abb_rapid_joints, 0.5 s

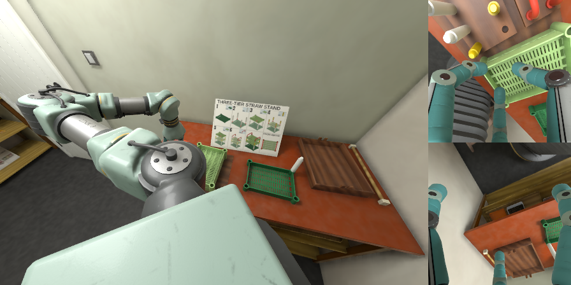R joints 92 35 -78 115 -127 126 126, 429 -139 320, 0 0 -100, 0 100 0, 142, tips 0 -82 147, 71 41 147, -71 41 147. L joints 85 135 -101 128 -123 92 19, 71 560 192, 0 0 -100, 61 79 0, 39, tips 0 28 147, 24 -14 146, -24 -14 146. Torso joints 437. Base. Head 67 46. Camera 54 77 694, 27 65 -71, 92 -38 0
T_ROB_R: MoveAbsJ [92.4,35.5,-78.3,115.3,-126.9,126.0,126.2], vmax, fine, tool0;
T_ROB_R: g_MoveTo 142.1;
T_ROB_R: Set_thumb [0.0,-81.8,146.7];
T_ROB_R: Set_index [70.7,40.8,146.7];
T_ROB_R: Set_middle [-70.7,40.8,146.7];
T_ROB_L: MoveAbsJ [85.4,134.8,-100.7,127.6,-123.2,91.6,18.6], vmax, fine, tool0;
T_ROB_L: g_MoveTo 38.9;
T_ROB_L: Set_thumb [0.0,27.6,146.7];
T_ROB_L: Set_index [23.6,-13.6,146.2];
T_ROB_L: Set_middle [-24.0,-13.5,146.2];
Set_torso [436.5];
Set_base [0.0,0.0,0.0];
Set_head [67.5,45.5];

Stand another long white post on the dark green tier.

T_ROB_R: MoveAbsJ [92.1,35.3,-78.5,115.1,-127.2,125.7,126.3], vmax, fine, tool0;
T_ROB_L: MoveAbsJ [80.2,146.3,-109.8,124.2,-118.9,76.0,8.9], vmax, fine, tool0;
T_ROB_L: g_MoveTo 39.2;
T_ROB_L: Set_thumb [0.0,27.7,146.7];
T_ROB_L: Set_index [23.9,-13.7,146.0];
T_ROB_L: Set_middle [-24.1,-13.5,146.1];
Set_torso [440.3];
Set_head [67.3,45.5];
